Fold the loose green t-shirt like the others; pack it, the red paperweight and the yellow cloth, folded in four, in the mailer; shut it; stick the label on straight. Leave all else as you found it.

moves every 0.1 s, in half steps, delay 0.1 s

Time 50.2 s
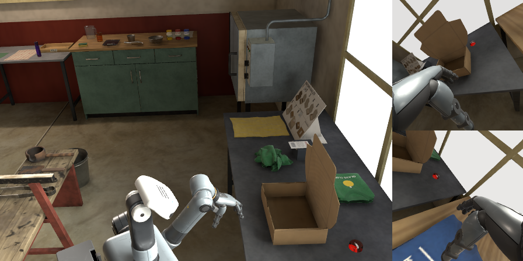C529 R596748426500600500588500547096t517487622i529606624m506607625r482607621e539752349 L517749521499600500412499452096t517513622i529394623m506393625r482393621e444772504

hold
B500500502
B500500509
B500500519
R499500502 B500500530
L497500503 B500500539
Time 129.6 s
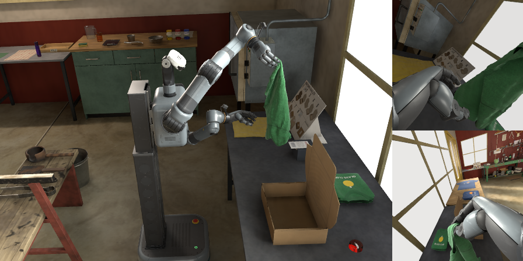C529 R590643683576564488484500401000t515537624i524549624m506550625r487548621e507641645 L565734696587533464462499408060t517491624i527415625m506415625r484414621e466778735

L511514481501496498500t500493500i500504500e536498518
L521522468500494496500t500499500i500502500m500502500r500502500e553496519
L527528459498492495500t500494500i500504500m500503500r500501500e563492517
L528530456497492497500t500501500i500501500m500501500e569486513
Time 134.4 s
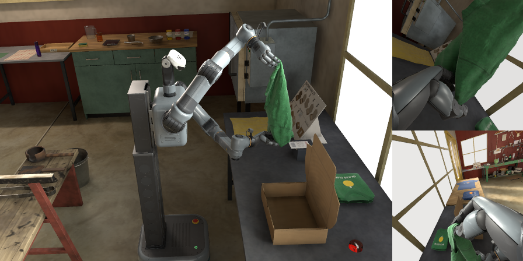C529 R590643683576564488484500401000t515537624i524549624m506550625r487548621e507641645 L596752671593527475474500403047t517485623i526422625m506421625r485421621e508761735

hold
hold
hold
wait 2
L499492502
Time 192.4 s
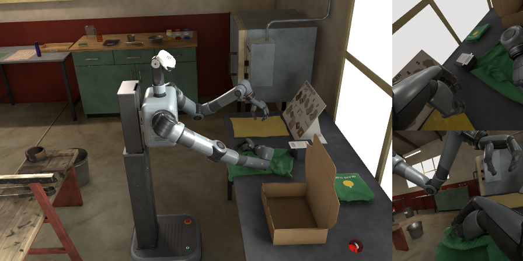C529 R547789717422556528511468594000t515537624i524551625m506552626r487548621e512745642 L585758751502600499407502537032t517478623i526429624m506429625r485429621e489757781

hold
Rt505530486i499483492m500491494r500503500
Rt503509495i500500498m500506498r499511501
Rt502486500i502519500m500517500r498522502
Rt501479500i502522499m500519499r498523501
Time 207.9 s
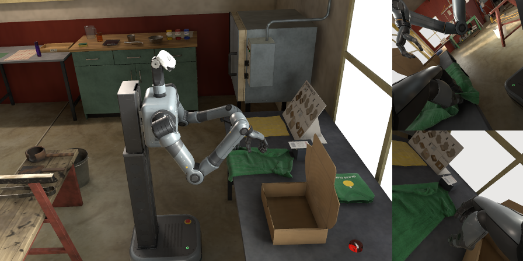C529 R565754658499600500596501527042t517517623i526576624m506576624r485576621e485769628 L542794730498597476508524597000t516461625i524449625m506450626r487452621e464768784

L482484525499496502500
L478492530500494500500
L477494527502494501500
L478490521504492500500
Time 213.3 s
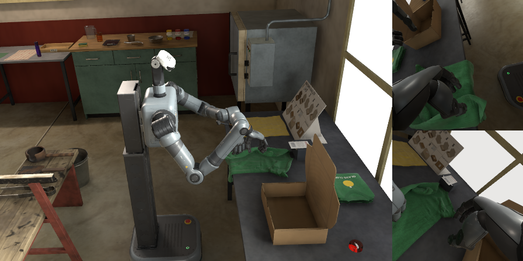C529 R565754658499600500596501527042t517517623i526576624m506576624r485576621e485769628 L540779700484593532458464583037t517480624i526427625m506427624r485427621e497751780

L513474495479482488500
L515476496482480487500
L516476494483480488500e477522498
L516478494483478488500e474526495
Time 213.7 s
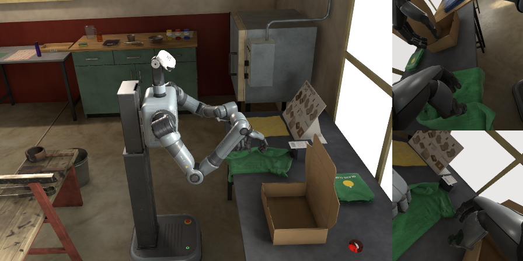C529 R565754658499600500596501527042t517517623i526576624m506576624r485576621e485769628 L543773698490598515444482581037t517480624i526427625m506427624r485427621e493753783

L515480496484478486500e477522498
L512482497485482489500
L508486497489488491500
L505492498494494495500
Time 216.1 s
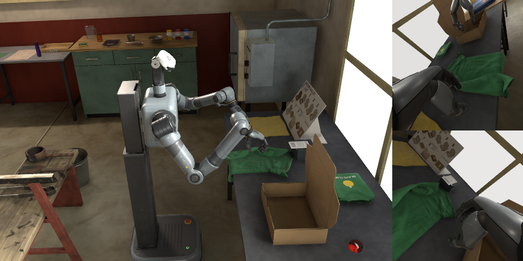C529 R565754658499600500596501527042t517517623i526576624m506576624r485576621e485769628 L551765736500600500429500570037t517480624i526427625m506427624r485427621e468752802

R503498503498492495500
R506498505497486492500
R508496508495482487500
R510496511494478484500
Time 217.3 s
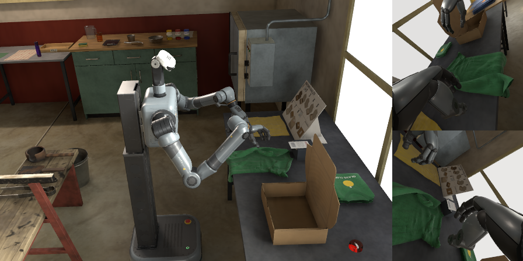C529 R574748668548588496557472577042t517518623i526576624m506576624r485576621e481770620 L551765736500600500429500570037t517480624i526427625m506427624r485427621e468752802

R509470530490462449500e481500470
R507464529491464446500e479498469
R506462525492468444500e480496467
R506458520493474442500e480494467
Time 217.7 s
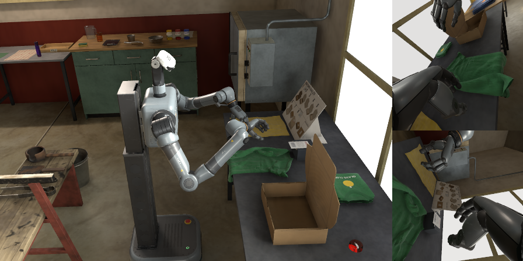C529 R577740675577563508521464591042t517518623i526576624m506576624r485576621e478769613 L551765736500600500429500570037t517480624i526427625m506427624r485427621e468752802

R503452512497482442500e478494466
R499444508506490443500e477494468
R494436504519496452500e479494473
R489426500538500464500e482496481
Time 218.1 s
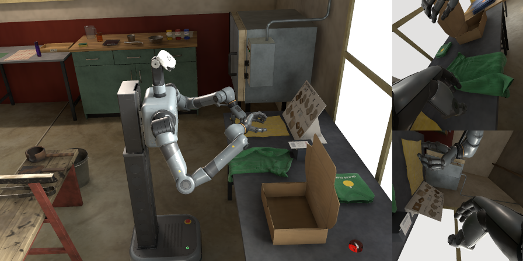C529 R577726678596523518493457590042t517518623i526576624m506576624r485576621e472768605 L551765736500600500429500570037t517480624i526427625m506427624r485427621e468752802

R487422494555504479500e487500490
R490428487568504495500e489504500
R500442476572504510500e495504506
R512462468574506522500e499506513
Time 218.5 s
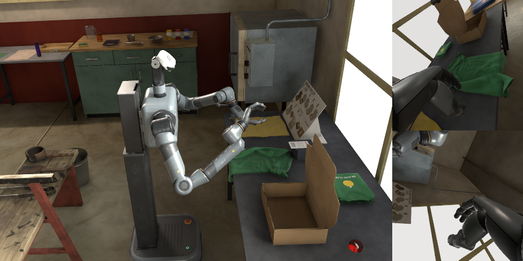C529 R576711675597509522493422562042t517517623i526576624m506576624r485576621e470767603 L551765736500600500429500570037t517480624i526427625m506427624r485427621e468752802

R523486464571508532500e502508516
R533512466567508541500e503508517
R538540473561508549500e503508517
R539568482556508556500e504506515
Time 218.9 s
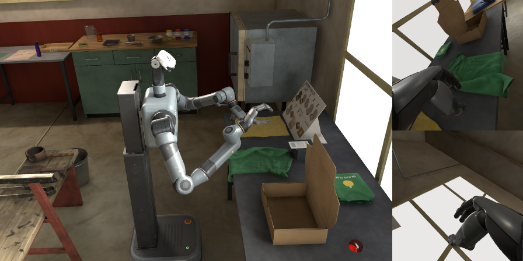C529 R581712669594523524518404523042t517517623i526576624m506576624r485576621e470768605 L551765736500600500429500570037t517480624i526427625m506427624r485427621e468752802

R535590496549504563500e505504513
R528600506539502565500e509502510
R522598510531500564500e515498505
R520586509524496559500e522492499
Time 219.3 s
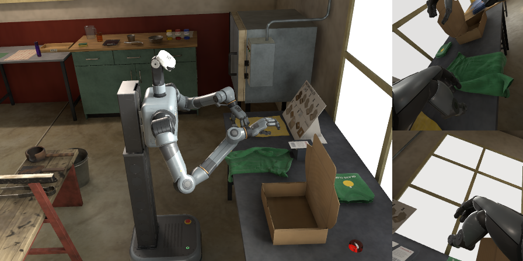C529 R588732668577555533560420493042t517517623i526576624m506576624r485576621e472769607 L551765736500600500429500570037t517480624i526427625m506427624r485427621e468752802

R519568506518492552500e528486497
R516550503516490547500e531484494
R510540507514488543500e532482492
R502532510513484541500e530480491
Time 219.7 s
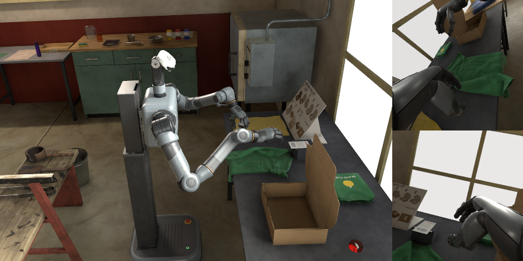C529 R591747670549574546586450488042t517517623i526576624m506576624r485576621e477767607 L551765736500600500429500570037t517480624i526427625m506427624r485427621e468752802

R494526513508478536500e527480492
R484524511498472530500e526482492
R477522503484466521500e522482490
R474518490474462510500e516484489
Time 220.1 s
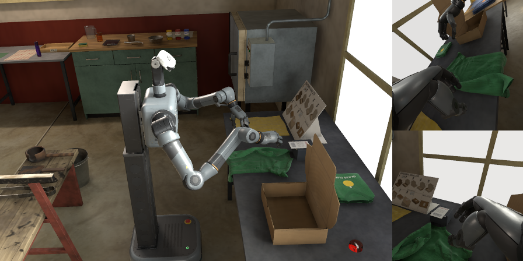C529 R588754672521582553596473504042t517517623i526576624m506576624r485576621e483763605 L551765736500600500429500570037t517480624i526427625m506427624r485427621e468752802

R474514484471460502500e511486490
R478512481471460496500e507488490
R480510480471462491500e504490491
R480508480474464490500e502492490
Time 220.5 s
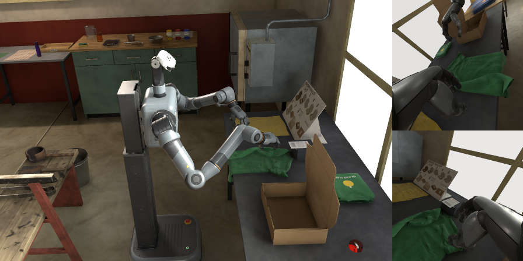C529 R582757668507592538590478537042t517517623i526576624m506576624r485576621e485760603 L551765736500600500429500570037t517480624i526427625m506427624r485427621e468752802

R482506481478466490500e501494492
R484502482480468491500e503494493
R485502485482470492500e503494493
R486502487484472491500e502494495
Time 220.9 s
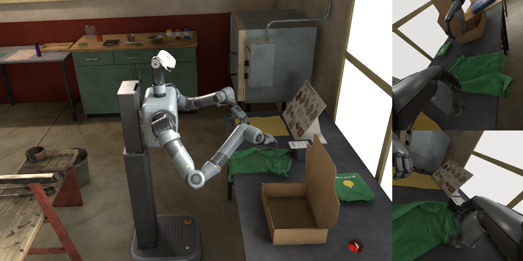C529 R578759663506597523574480564042t517517623i526576624m506576624r485576621e486758601 L551765736500600500429500570037t517480624i526427625m506427624r485427621e468752802

R490500489488476492500e501494494
R489500491490480493500e502496496
R491500491492482494500e502498496
R492500494494484495500e501498498
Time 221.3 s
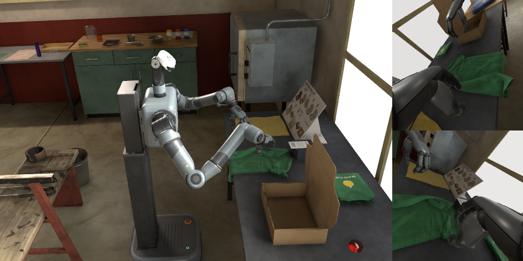C529 R576759661509598517563482575042t517517623i526576624m506576624r485576621e486757600 L551765736500600500429500570037t517480624i526427625m506427624r485427621e468752802

R496498494495488496500
hold
R498500499498498499500
hold
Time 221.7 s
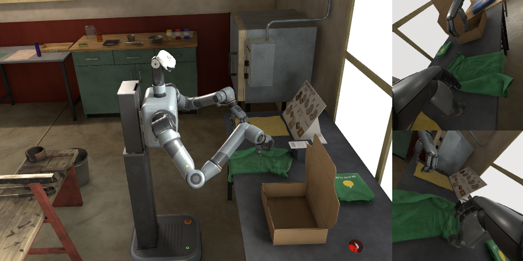C529 R575759660510598515557482580042t517517623i526576624m506576624r485576621e486757599 L551765736500600500429500570037t517480624i526427625m506427624r485427621e468752802

hold
R512512499500496500500t500499500i500501500m500501500r500501500
R527524499500492500500t500494500i501506500m500507500r499507500
R545536498499490502500t500492500i501507500m500508500r499508500
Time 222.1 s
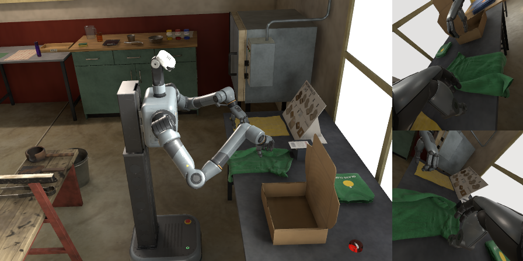C529 R577761660509599514554483582046t517516623i526578624m506578624r485578621e487756600 L551765736500600500429500570037t517480624i526427625m506427624r485427621e468752802

R556546497497488501500t500494500
R560552498497486501500i500503500m500502500
R560552498498484499500
R560550498498484499500
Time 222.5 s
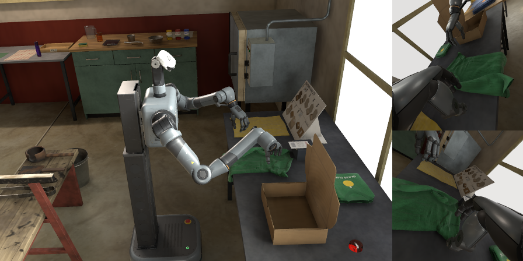C529 R590772660507599513545485588057t517510623i527583625m506584624r484584621e496753605 L551765736500600500429500570037t517480624i526427625m506427624r485427621e468752802

R558550497498486499500
R547542499500490500500
R533530499500494500500
R516514498498496499500 L498500499
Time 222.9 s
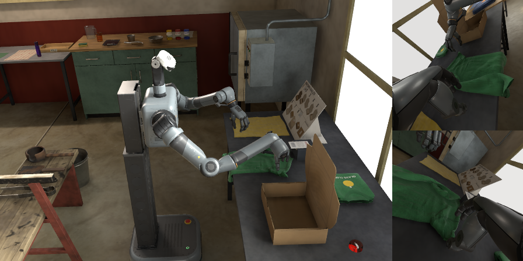C529 R599781659505599513538486591057t517510623i527583625m506584624r484584621e503748610 L551765736500600500429500570037t517480624i526427625m506427624r485427621e468752802

hold
hold
hold
R501508503500504500500t500504500i500497500m500497500r500497500
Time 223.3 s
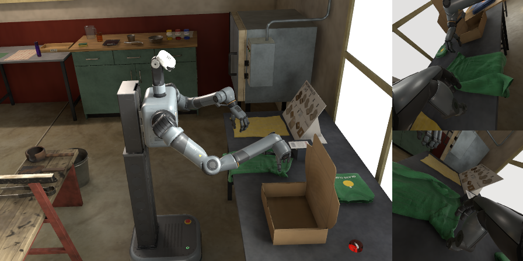C529 R600781659505599513537486592057t517510623i527583625m506584624r484584621e505747612 L551765736500600500429500570037t517480624i526427625m506427624r485427621e468752802

R501520503500508500500t500506500i499495500m500495500r500495500
R498532504499514502500m500495500
R498538504499516502500i500498500m500499500r500496500
R498544504497512501500t501513498i499493499m500497499
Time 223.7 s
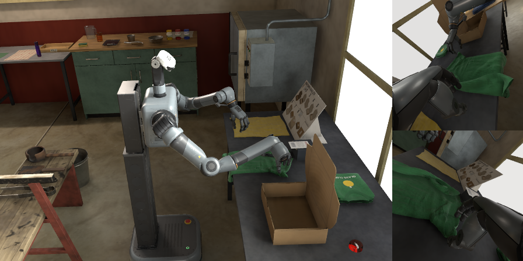C529 R600786660505599512543487589047t517515623i526579625m506579624r485579621e504749612 L551765736500600500429500570037t517480624i526427625m506427624r485427621e468752802

R499542502t500503500i500498500m500499500
R500536500t501510499i499493500m500495500
R500526500t500494501i500502501m500500501
R500512500
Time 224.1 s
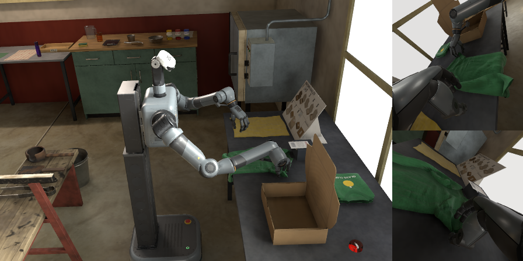C529 R600795660505599511547488588035t517524623i526573624m506576624r485578621e502752614 L551765736500600500429500570037t517480624i526427625m506427624r485427621e468752802

hold
hold
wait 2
R500502500
hold
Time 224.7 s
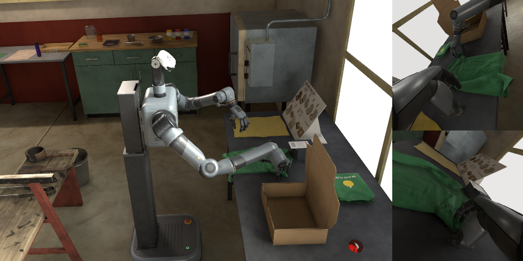C529 R600796660506599511547488588044t517517624i526577625m506577625r485578621e502752614 L551765736500600500429500570037t517480624i526427625m506427624r485427621e468752802

R499504502
R499504502
R500504500
R500504500
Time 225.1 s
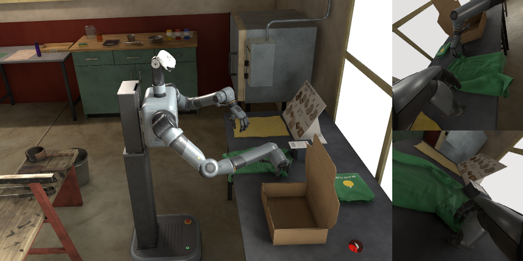C529 R600796660506599511547488588044t517517624i526577625m506577625r485578621e502752614 L551765736500600500429500570037t517480624i526427625m506427624r485427621e468752802

hold
R500506500
Rt499499500
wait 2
Rt500505500i499494500m500494500r500495500
R502504501
R503504503i499494500m500494500r500495500
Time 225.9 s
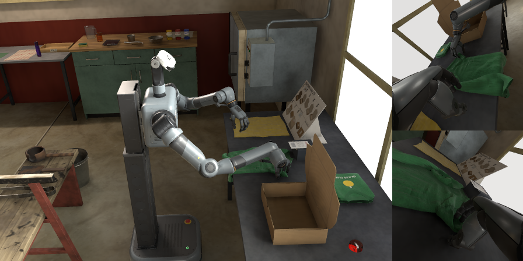C529 R600796660506599510547488588038t517518624i526572625m506573625r485574621e502752614 L551765736500600500429500570037t517480624i526427625m506427624r485427621e468752802

R502504505503500499500t500505500i499493500m500494500r500495500
R502504505t500504500i499493500m500494500r500495500
Rt500504500i499493500m500494500r500495500
R503504503t500505500i499493500m500494500r500495500
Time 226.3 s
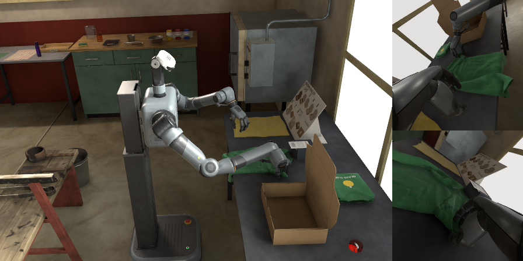C529 R601796661506599511546487588028t517522624i525565625m506567625r485569621e502752615 L551765736500600500429500570037t517480624i526427625m506427624r485427621e468752802

R503504503t500505500i499493500m500494500r500495500
R503504503t500506500i499493500m500494500r500495500
R501504503t500506499i499492499m500494499r500495500
R503504503t500506499i499492499m500494499r500495500
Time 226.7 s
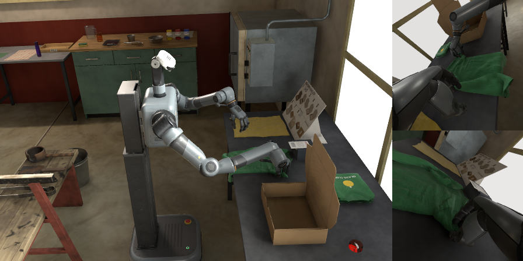C529 R601797662506599511546487588016t517527624i524557626m506560625r486563621e503752615 L551765736500600500429500570037t517480624i526427625m506427624r485427621e468752802

R503504503t500505500i499493499m500494500r500495500
R503504503t500504500i499494499m500495500r500495500
R501504503t500504500m500494500r500495500
R503504503t500506500i500496499m500494499r500495500
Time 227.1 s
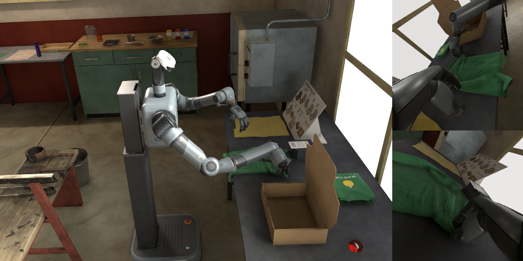C529 R602797663506599511546487588006t517530624i524551625m506554625r487556621e503752616 L551765736500600500429500570037t517480624i526427625m506427624r485427621e468752802

R502504505t500507500m500494499r500495500
Rt500504499i500498499m500498499r501493500
Rt501517495i499490496m500494497
Rt503529488i499483492m500490495
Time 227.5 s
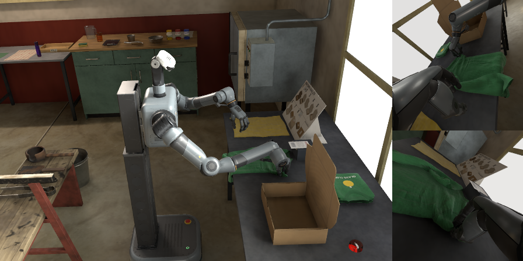C529 R602797663506599511547487588003t517532624i524550625m506551625r487549621e503752616 L551765736500600500429500570037t517480624i526427625m506427624r485427621e468752802

Rt505536484i498479490m500488494
hold
hold
Rt505536483m500488494
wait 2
R502496501
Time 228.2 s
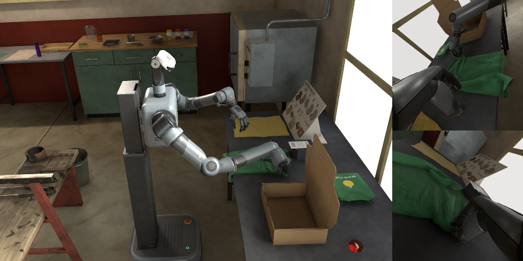C529 R602797663506599511546487588000t516533624i524548624m506550625r487547621e503752617 L551765736500600500429500570037t517480624i526427625m506427624r485427621e468752802

R501488503
R501476507t505537483
R501466512499500502500
R503464519493496501500
